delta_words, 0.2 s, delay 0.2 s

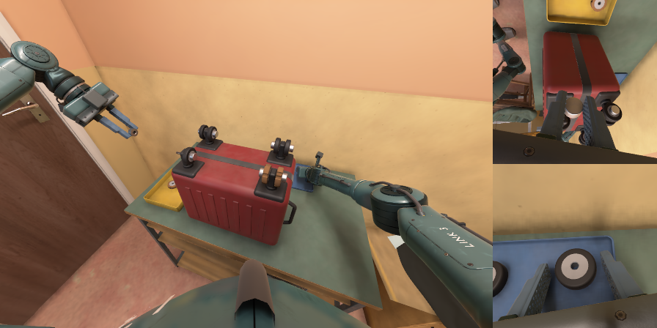R 299 571 620, 8 58 81, 99 0 -11, 62. L -340 236 425, 56 82 5, 32 -28 91, 21. Base. Head 2 41. Camera 592, 0 65 76, 100 0 0

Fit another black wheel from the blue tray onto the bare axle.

R right 1 close 47 L close 21 B500500500
